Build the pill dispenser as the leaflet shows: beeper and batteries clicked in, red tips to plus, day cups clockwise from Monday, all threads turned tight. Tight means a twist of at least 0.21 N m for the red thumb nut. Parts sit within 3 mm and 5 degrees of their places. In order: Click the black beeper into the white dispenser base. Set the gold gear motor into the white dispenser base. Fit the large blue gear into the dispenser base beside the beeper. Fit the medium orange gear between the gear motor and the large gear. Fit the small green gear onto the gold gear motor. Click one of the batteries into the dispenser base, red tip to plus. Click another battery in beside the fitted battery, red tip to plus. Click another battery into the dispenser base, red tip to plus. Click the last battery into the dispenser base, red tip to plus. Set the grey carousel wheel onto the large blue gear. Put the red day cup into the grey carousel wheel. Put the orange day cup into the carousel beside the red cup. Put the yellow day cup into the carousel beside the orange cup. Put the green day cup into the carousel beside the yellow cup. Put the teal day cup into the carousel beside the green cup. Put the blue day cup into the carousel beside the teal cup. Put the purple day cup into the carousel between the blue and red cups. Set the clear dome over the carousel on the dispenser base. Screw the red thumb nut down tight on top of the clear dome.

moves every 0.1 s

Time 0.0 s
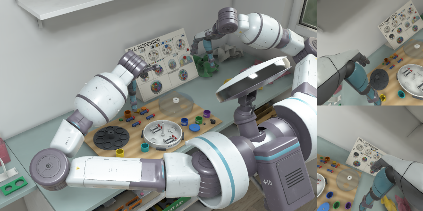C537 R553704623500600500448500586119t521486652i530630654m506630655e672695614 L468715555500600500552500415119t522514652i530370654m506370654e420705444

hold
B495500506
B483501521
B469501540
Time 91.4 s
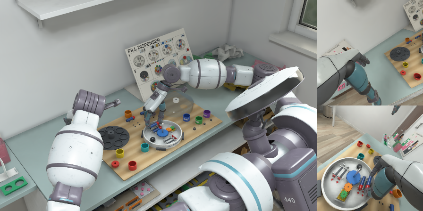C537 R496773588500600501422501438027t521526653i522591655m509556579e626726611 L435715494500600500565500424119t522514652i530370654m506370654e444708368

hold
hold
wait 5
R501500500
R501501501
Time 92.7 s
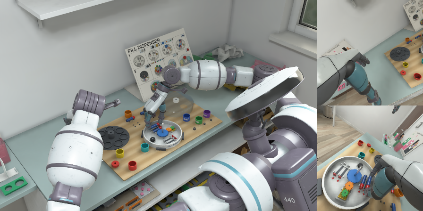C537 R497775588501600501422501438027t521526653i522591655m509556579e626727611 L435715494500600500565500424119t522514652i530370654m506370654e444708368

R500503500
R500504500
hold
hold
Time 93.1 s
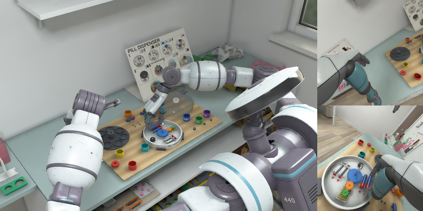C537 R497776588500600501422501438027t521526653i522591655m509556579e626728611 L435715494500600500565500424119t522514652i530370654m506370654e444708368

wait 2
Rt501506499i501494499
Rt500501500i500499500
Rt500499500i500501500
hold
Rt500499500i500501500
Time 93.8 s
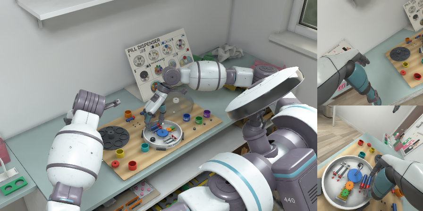C537 R497776588501600501422501438029t521525653i522593655m509556579e626728611 L435715494500600500565500424119t522514652i530370654m506370654e444708368

R500501500t500499500i500501500
Rt500495500i499504500
Rt500495500i499505500
hold
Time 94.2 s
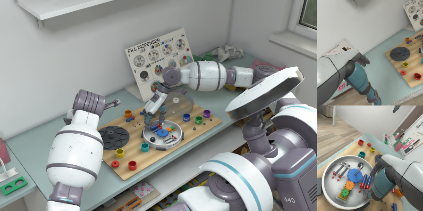C537 R497776588501600501422501438036t521520653i521597655m509556579e626728611 L435715494500600500565500424119t522514652i530370654m506370654e444708368

Rt500499500i500501500m500499505
Ri500499500m500498508
Ri500498500m500498509
Rm499500508
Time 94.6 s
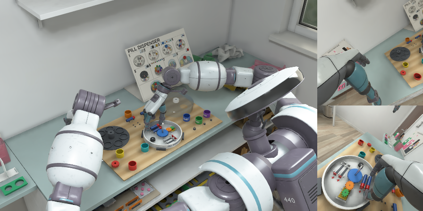C537 R497776588501600501422501438035t521520653i521596655m509553588e626728611 L435715494500600500565500424119t522514652i530370654m506370654e444708368

Rm499501506
hold
R500499500
R500495500m500500501e500493501
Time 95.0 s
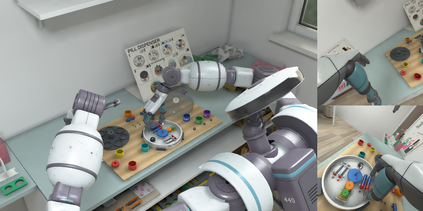C537 R497776588501600501422501438035t521520653i521596655m508554592e626728611 L435715494500600500565500424119t522514652i530370654m506370654e444708368

R500491500e500492501
R500488500
R501489500t500502500i500497500
R501493502t500505500i501494500
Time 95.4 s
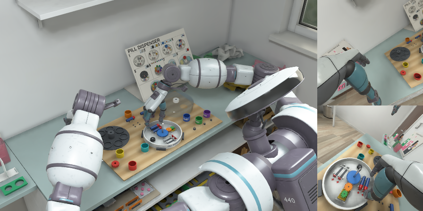C537 R497772588500600501422501438033t521521653i521595655m508554593e626725611 L435715494500600500565500424119t522514652i530370654m506370654e444708368

R503498503t500508500i501491500
R505501505t500510500i501489500
R507501507t500511500i501493500
R507501508t500509500i501494500
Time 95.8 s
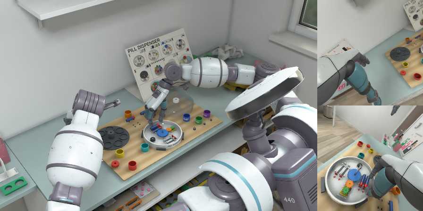C537 R499772591500600501422501438017t521532653i523584655m508554593e628725612 L435715494500600500565500424119t522514652i530370654m506370654e444708368

R507501508t500503500i500496500
R505501506t500499500
R504500504t501504499i501493499m500500499
R502500502t500501500i500499500m500500501
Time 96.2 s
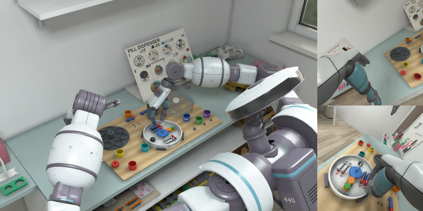C537 R501772593500600500422501438010t522535653i523578655m508554592e630726612 L435715494500600500565500424119t522514652i530370654m506370654e444708368

Rt500502500
Rm500500501
Ri500501500
hold
R500501500
R500503500
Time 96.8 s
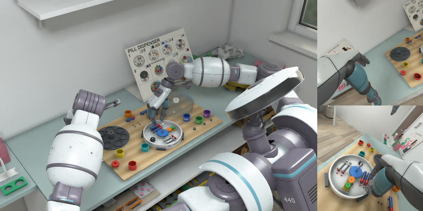C537 R501772593501600500422501438011t522536653i523580655m508554593e631726612 L435715494500600500565500424119t522514652i530370654m506370654e444708368

R500505500
R500506500
R500506500
R500507500
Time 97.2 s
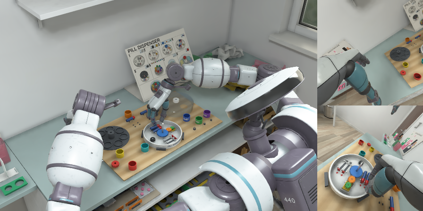C537 R501774593500600500422500438010t522536653i523579655m508554593e631727611 L435715494500600501565500424119t522514652i530370654m506370654e444708368

R500509500
R500510501i499502500
R500511501i499503500e500499500
R500511501e500499500
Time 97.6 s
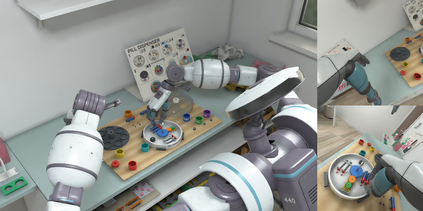C537 R501775592500600500422500438010t522536653i523579654m508554593e631727611 L435715494500600501565500424119t522514652i530370654m506370654e444708368

R501512501i499504501
R501514502
R501515502
R500501501500500499500i499505502
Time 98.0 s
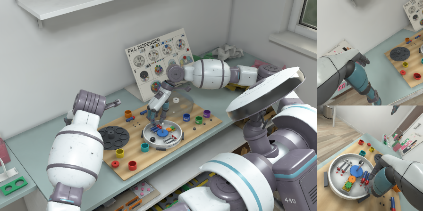C537 R501775592499600499422499438010t522536653i523578654m508554593e631727611 L436715493500600501565500424119t522514652i530370654m506370654e445708368

hold
R499502501i499505502
Ri500501500
hold
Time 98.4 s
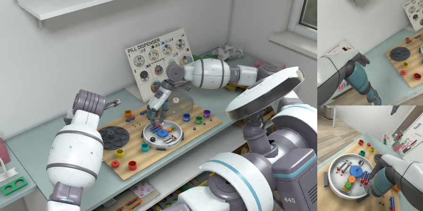C537 R501775593499600499422499438011t522536653i523582655m508554593e631727611 L435715494500600501565500424119t522514652i530370654m506370654e444708368

R500503501501500499500
R500502501
R499496502
R496491505500500500500t500497500i499503500
